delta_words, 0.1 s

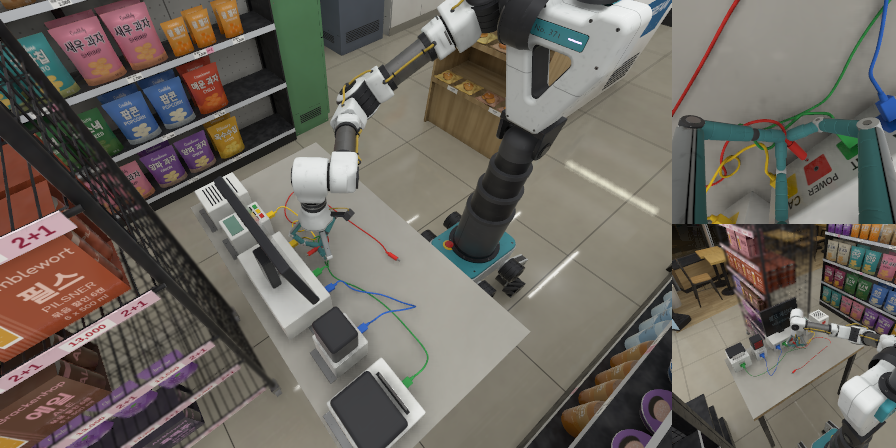R -94 784 491, -3 100 -2, -57 -4 -82, 0, tips 0 -4 166, 7 6 168, -6 -1 166. Base. Camera 801, -5 80 60, 100 6 0

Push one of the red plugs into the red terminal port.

R left 5 up 2 near 5 ccw 1 close 1t500507496i490492494m509499495 B500500500
